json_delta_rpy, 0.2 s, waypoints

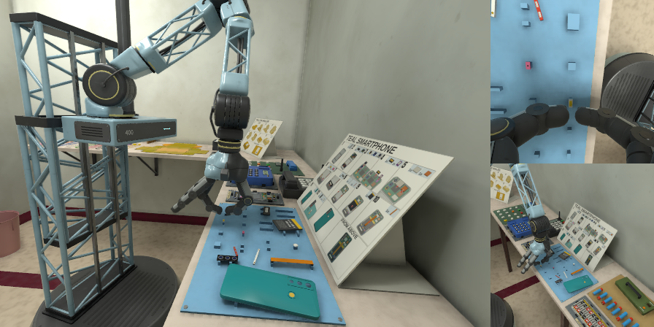R 541 -129 34, -4 -1 -100, -98 -22 4, 6, tips 0 -16 158, 30 125 157, 0 14 160, -30 124 157. Camera 740 -684 314, -25 94 -22, 96 27 6

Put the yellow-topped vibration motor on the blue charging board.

{"arm": {"position": {"x": 0.3, "y": 0.1, "z": -0.9}, "rotation": {"roll": 0.0, "pitch": 0.0, "yaw": -0.2}, "thumb": {"thumb_x": 0.0, "thumb_y": 0.2, "thumb_z": 0.0}, "index": {"index_x": 0.0, "index_y": -0.1, "index_z": 0.2}, "middle": {"middle_x": 0.0, "middle_y": 0.2, "middle_z": -0.2}, "ring": {"ring_x": 0.0, "ring_y": -0.1, "ring_z": 0.1}}}
